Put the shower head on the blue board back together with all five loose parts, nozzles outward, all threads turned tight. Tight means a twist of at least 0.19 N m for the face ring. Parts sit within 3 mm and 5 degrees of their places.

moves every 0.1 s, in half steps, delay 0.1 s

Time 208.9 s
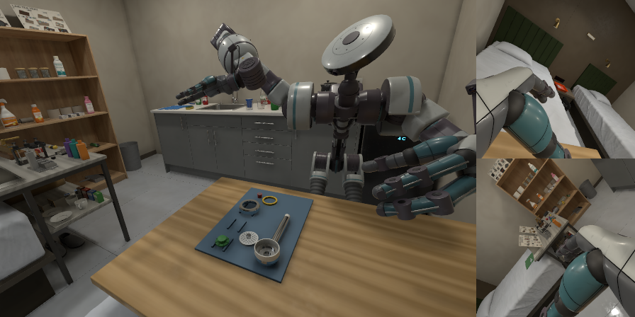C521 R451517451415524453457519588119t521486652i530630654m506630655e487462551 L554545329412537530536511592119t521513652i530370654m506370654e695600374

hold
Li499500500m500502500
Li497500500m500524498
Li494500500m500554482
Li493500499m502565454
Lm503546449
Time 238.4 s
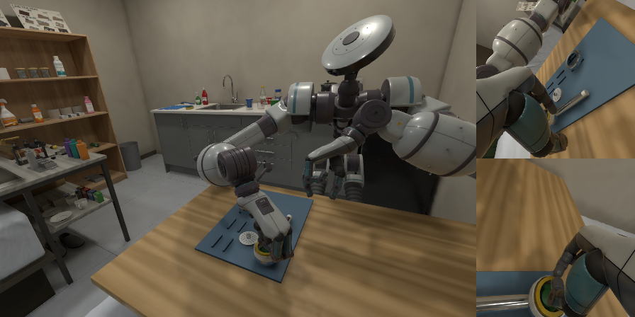C521 R516612358499600501552501414000t524546633i527567636m509555584e461591478 L556588393484588456596503472025t521473653i522411655m508446593e685579362

Rt500499500i500501500
hold
Rt500498500i500502500
Rt500497500i500504500m500500502
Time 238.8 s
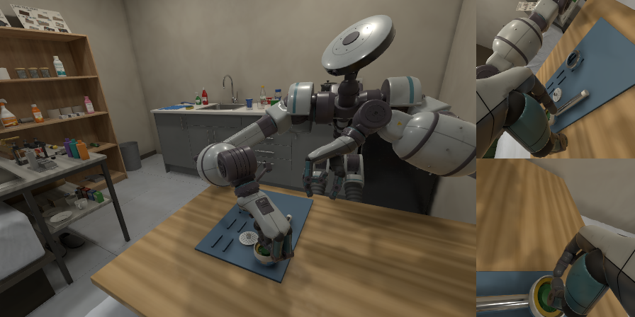C521 R516612358499600501552501414000t524545634i527568636m509555584e461591478 L556588393484588456596503472025t521473653i522411655m508446593e685579362

Rt500494500i499507500m500500503
Rt500496500i499506500m500499506
Rt500499500i499504500m500499506
hold
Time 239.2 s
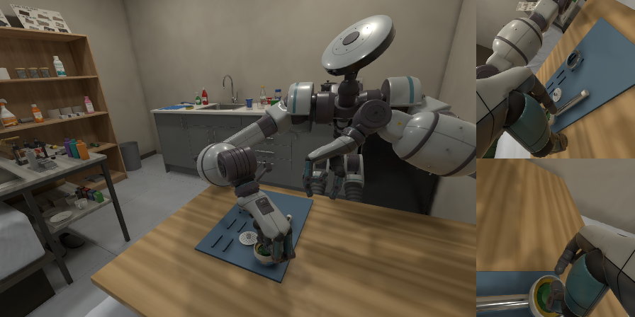C521 R516612358499600501552501414004t524540634i527575636m509554590e461591478 L556588393484588456596503472025t521473653i522411655m508446593e685579362

Rm500500502
hold
Rm500501501
hold
Rm500500501
Rt500498500i500501500
R499494502i500502500
R496488507500504500500
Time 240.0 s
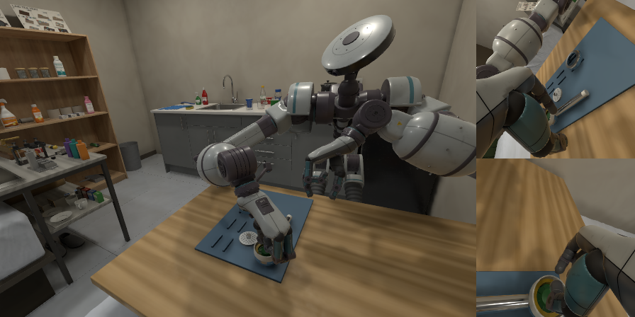C521 R516611358499600501552501414005t524540634i526577636m509554593e461591478 L556588392484588456596503472025t521473653i522411655m508446593e685579362

R485488523498518499500
R471494543498534499500
R457498570496550499500
R448500583496560499500
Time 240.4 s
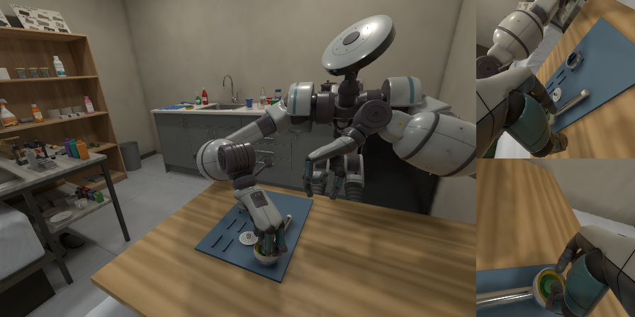C521 R510610366500600500532500405006t524539634i526578636m509554593e457589490 L556588392484588456596504472025t521473653i522411655m508446593e685579362

R445500588496564499500
R450500580496560499500
R465500556497542501500
R482502531500524500500
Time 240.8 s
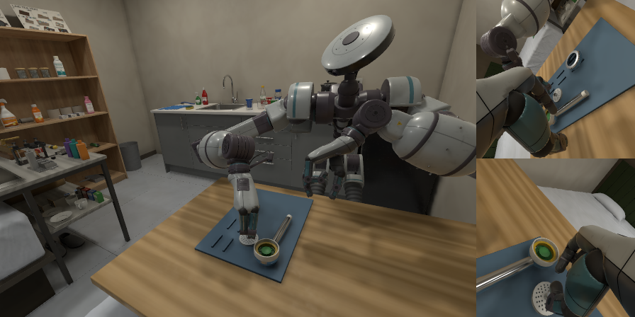C521 R501610382500600496493496400006t524539634i526578636m509554593e452584510 L556588393484588456596504472025t521473653i522411655m508446593e685579362

R492500512
hold
R498500499500500500500
hold
hold
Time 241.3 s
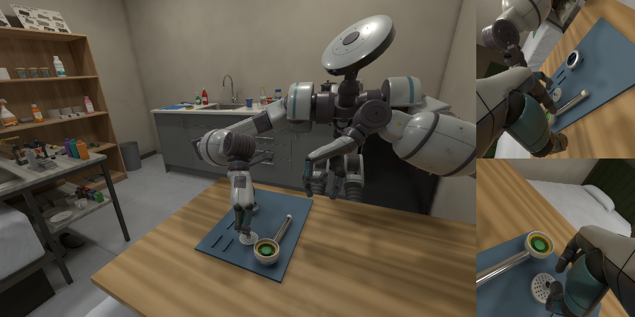C521 R500610383500600496489496401006t524539634i526578636m509554593e452584512 L556588393484588456596503472025t521473653i522411655m508446593e685579362

R500516500
R498532499
R498540499
R498534499
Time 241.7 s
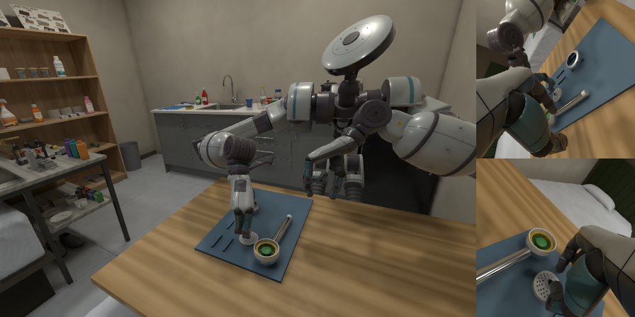C521 R499614383500600496489496401006t524539634i526578636m509554593e452585512 L556588393484588456596503472025t521473653i522411655m508446593e685579362

R501522498500502500500
R501512498
hold
hold
